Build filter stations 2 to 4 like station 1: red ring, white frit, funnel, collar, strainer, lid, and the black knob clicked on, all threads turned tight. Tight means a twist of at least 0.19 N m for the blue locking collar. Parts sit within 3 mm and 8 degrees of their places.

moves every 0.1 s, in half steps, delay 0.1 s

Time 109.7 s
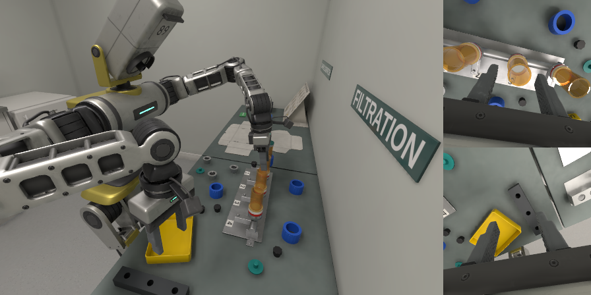C528 R476592323500600500446500416055e413542288 L543597407518598495475500403055e515529478

L566514537498478492500
L576544547498476492519
L582562549500474491500
L582568549500472491500e507528501
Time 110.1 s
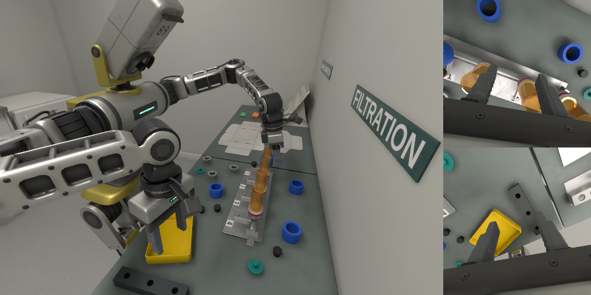C528 R476592323500600500446500416055e413543288 L556602415523597498489500401071e516531481

L579570548500472488500e509534495
L579570548500474488500e510540492
L575572545500476491500
L571568541501478493500
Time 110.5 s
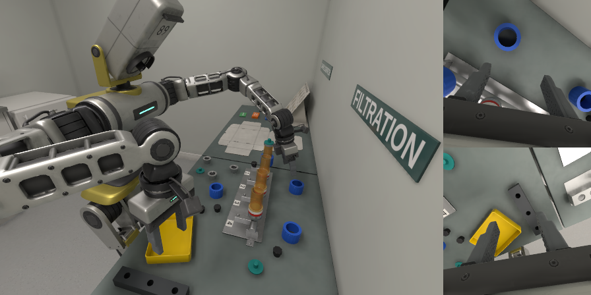C528 R476592323500600500446500416055e413542288 L573617425530595503509500400074e518539480

L557564533501482493500
L546556525502488495500
L530542513501494497500
L516528505
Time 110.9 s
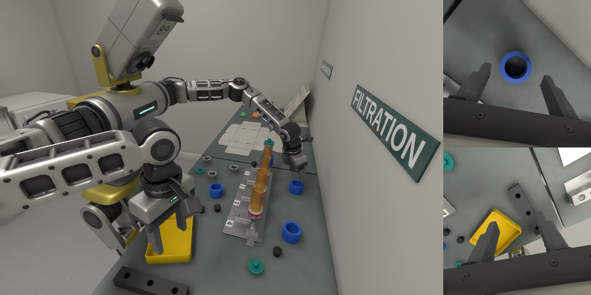C528 R477592323500600500446500416055e413542288 L584631432532594508521500402074e519551475

L507514501
hold
L500500500
hold
L500502500
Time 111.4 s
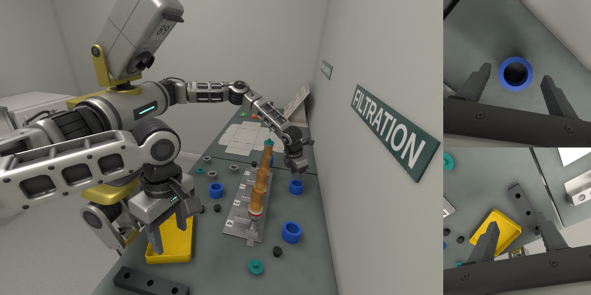C528 R476592323500600500446500416055e413542288 L585633432533594507521500402074e520552474

L500514500499498498500
L499528498
L499536498
L500536500
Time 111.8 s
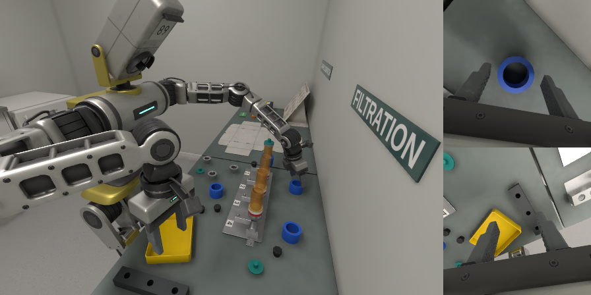C528 R476592323500600500446500416055e413542288 L585636432533594507522500402074e520554474

L500530500
L500520500
L500510500
L500504500
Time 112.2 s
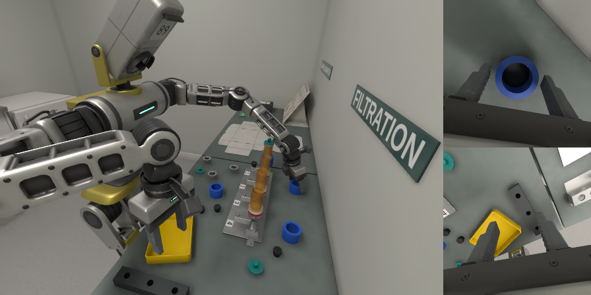C528 R476592323500600500446500416055e413542288 L585642432533594507522500402074e519558472

hold
L500500500500500500478
hold
L500500500
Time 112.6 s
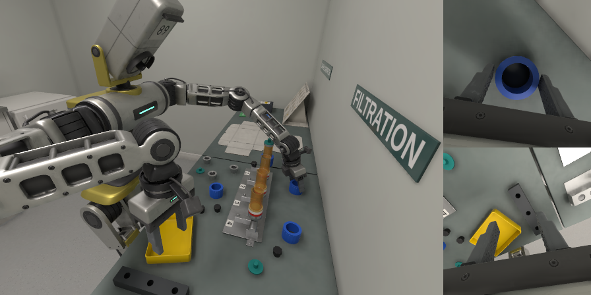C528 R476592323500600500446500416055e413542288 L585642432533594507522500402057e519558472

hold
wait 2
L500478500
L500452500
L497420499500502500500
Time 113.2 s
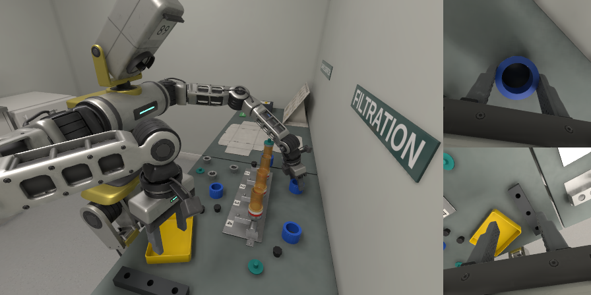C528 R477592323500600500446500416055e413542288 L585639432534594507522500402057e519557472

L493400499
L487386501500506500500e496432530
L477386499501510502500e490428531
L465390499501514502500
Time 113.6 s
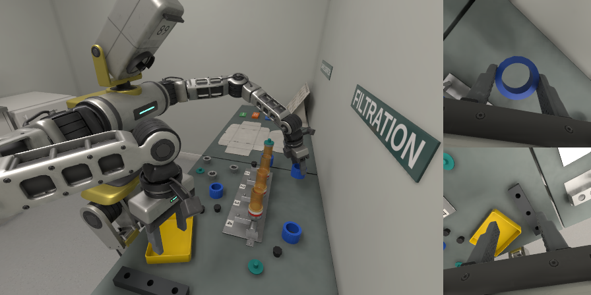C528 R476592323500600500446500416055e413542288 L583618432534594506519500402057e519545478

L452396499500518500500
L431412499500526500500
R500500500 L414430497500534500500
L404452496501540502500
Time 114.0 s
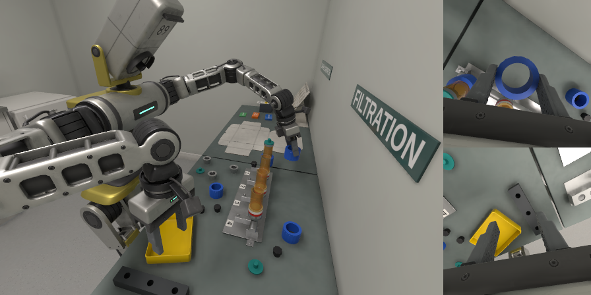C528 R476592323500600500446500416055e413542288 L571598432535594501503500400057e514532489

L402468497501540502500
L413486495501534502500
L427500497501528502500
L455514497499518503500e490500519
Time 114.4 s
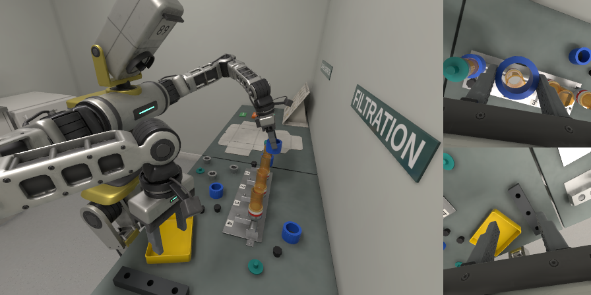C528 R476592323500600500446500416055e413542288 L552592431534594492476501403057e508528501

L478520498498510501500
L493516499
hold
hold
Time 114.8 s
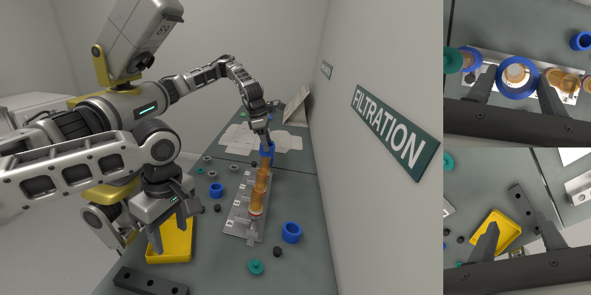C528 R477592323500600500446500416055e413542288 L547595431533594490470500405057e507529503

hold
L500512500
L500526500
L499538498
L500544500
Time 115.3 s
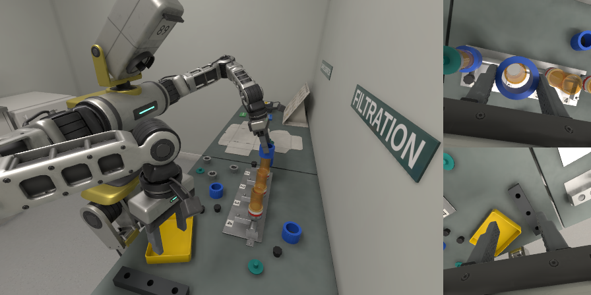C528 R477592323500600500446500416055e413542288 L547597431533594490470500405057e507530503

L500540500
L500534500
L500528500
L500528500
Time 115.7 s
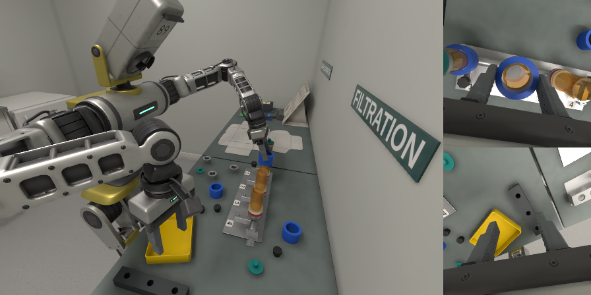C528 R477592323500600500446500416055e413542288 L547606430533594490470500405057e509533502

L500536500
L500544500e508512489
L500546500
L500540500
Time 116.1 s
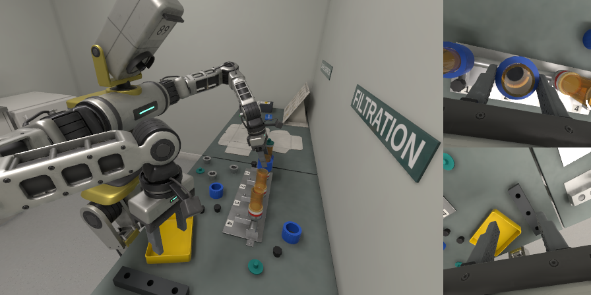C528 R476592323500600500446500416055e413543288 L547613430532594490470500405057e510536501

L500530500
L500522500
L500512500
hold
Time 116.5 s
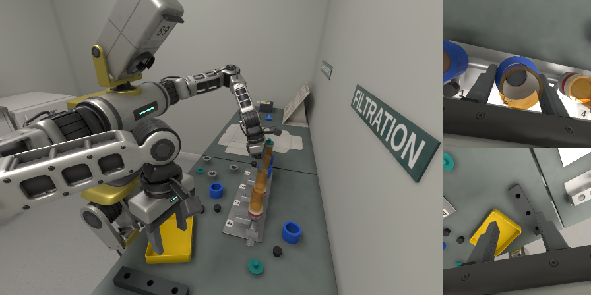C528 R477592323500600500446500416055e413543288 L547620430533594490470500405057e511539500

hold
L500500500
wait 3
L500500500500500500513
hold
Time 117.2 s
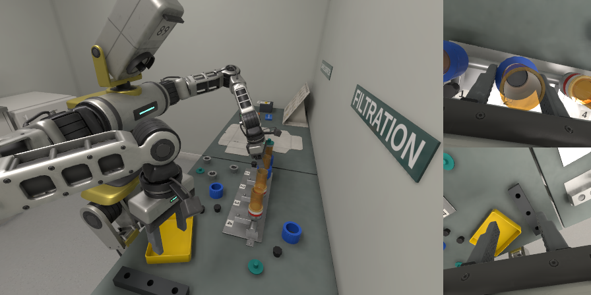C528 R476592323500600500446500416055e413543288 L547620431533594490470500405058e511539500

hold
hold
L500502500502488504500
L499504503502456512500
L497504504503430521500
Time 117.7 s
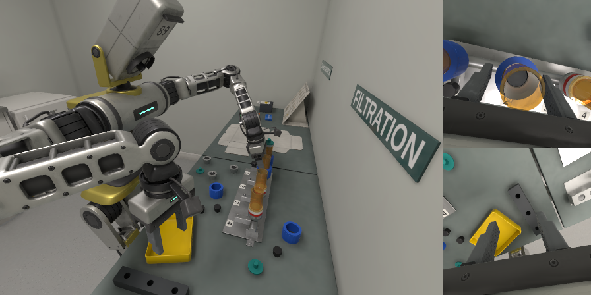C528 R476592323500600500446500416055e413543288 L547621431532594491473500404070e512539499

L497502504499418523500e515498460
L496502502497418524500
L497500499494418522500
L497502499491418521500
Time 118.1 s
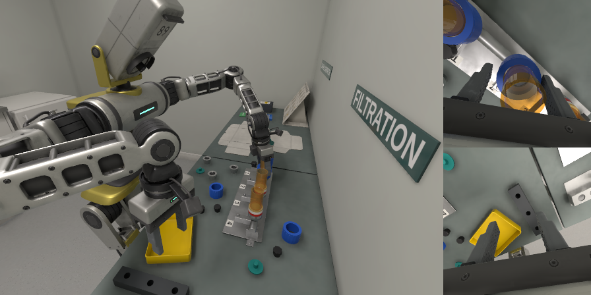C528 R476592323500600500446500416055e413543288 L547621431517598505528500404070e515540492

L499502498487418518500
L498502496486430517482
L501500497491460509500
hold
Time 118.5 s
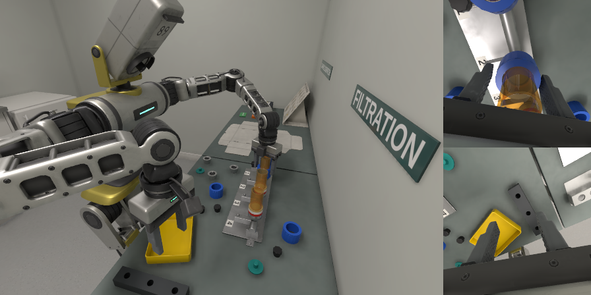C528 R477592323500600500446500416055e413543288 L547622431501600501576500435057e515543491

hold
L500500500500520500500
L500500500500564500500
L500500500500604500500e500500500
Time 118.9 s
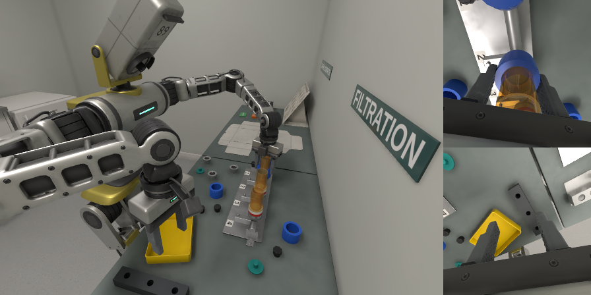C528 R477592323500600500446500416055e413543288 L546622431500600500572500431057e515543491

L500500500500620500500
L500500500500622500500
L500500500500622500500
L502500499500622500500
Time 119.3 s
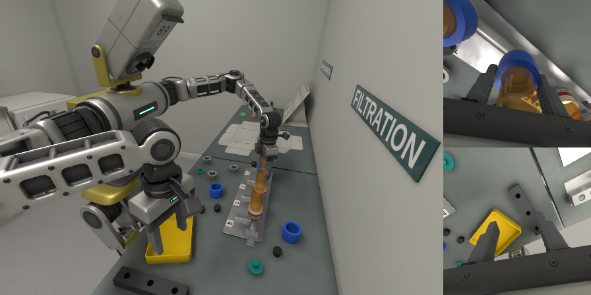C528 R477592323500600500446500416055e413543288 L546622431500600500506500400057e515544492

L501500497500622500500e500500500
L501500497500624500500
L501500497498624501500
L501500497498622501500
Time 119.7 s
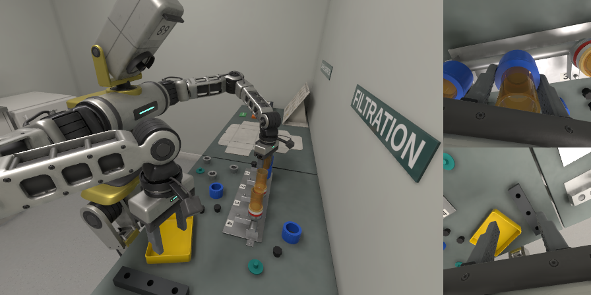C528 R477592323500600500446500416055e413542288 L547622431500600501419500442057e515545492

L500500496498622501500
L498500496498622501500e500500500
L498500496498624501500
L498500496500624500500
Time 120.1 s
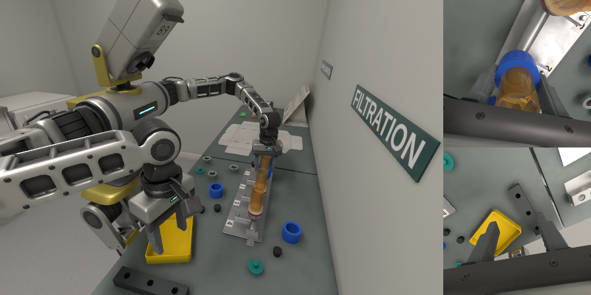C528 R477592323500600500446500416055e413543288 L547622431501600500401500515057e515546493

L498500496500622500500
L498500496501622502500
L496500497501624502500e501500497
L496500497501624502500
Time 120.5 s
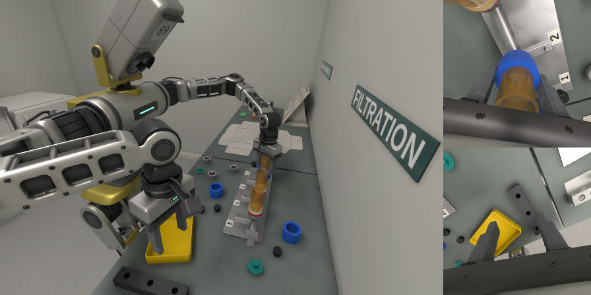C528 R477592323500600500446500416055e413543288 L547622431501600500450500586057e515547493

L496500497501622502500
L496500497501622502500
L496500500501622502500
L496500500501604502500e501498497
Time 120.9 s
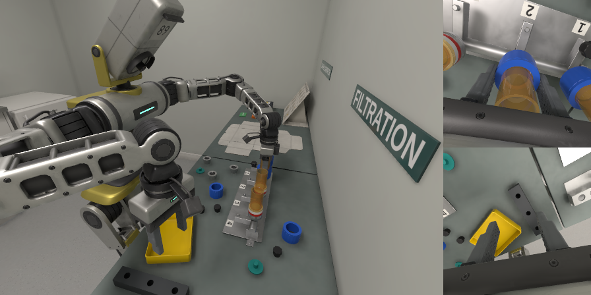C528 R477592323500600500446500416055e413542288 L547622431500600499536500593057e515548493

L496500500500560500500
hold
hold
L500500500500500500500
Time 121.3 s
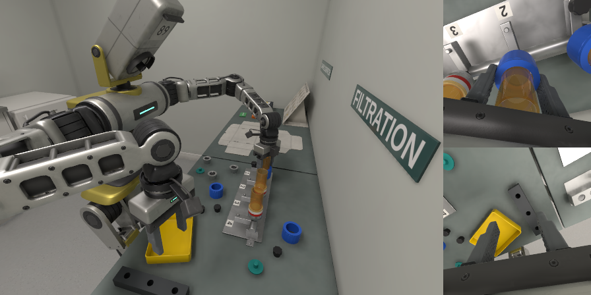C528 R477592323500600500446500416055e413543288 L547622431500600499575500566057e515548493

hold
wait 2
L498500501500500500510
L498500501500500500509
L498500501502498499500
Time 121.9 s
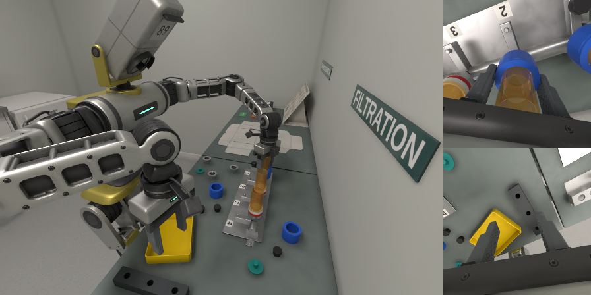C528 R477592323500600500446500416055e413543288 L547622431500600499576500566066e515548493

L498500501503470501500
L499500498501426502500
L499500498500394500500
L500500500499384498500
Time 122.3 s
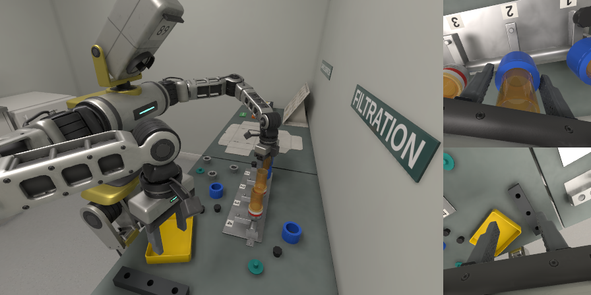C528 R477592323500600500446500416055e413543288 L547622431500600500548500588066e515548493

L500500500500384500500e501494497
L500500500500384500500
L500498500500384500500
L501500502500384500500
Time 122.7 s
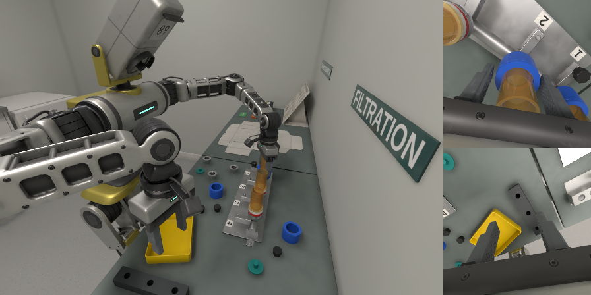C528 R477592323500600500446500416055e413542288 L546622430500600500466500594066e515547493

L500500500500384500500e498492501
L500502500500384500500
L500500500500384500500
L500500500500384500500
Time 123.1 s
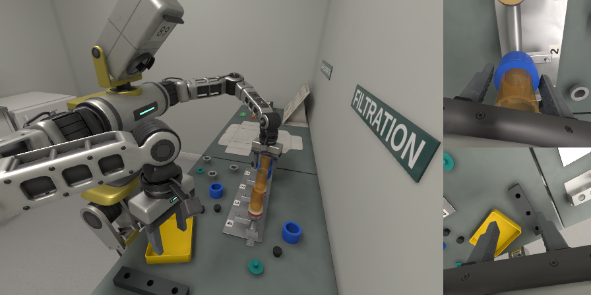C528 R476592323500600500446500416055e413543288 L547622431500600500407500537066e515547492

L500500500500384500500
L500500500500384500500e501492497
L500500500500384500500
L500500500500384500500
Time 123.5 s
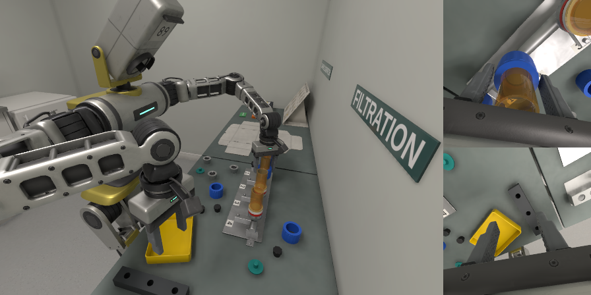C528 R477592323500600500446500416055e413543288 L547622431500600500406500465066e515546492

L500500500500384500500
L500500500502384499500
L500500500502384499500e500488496
L500500500500384500500
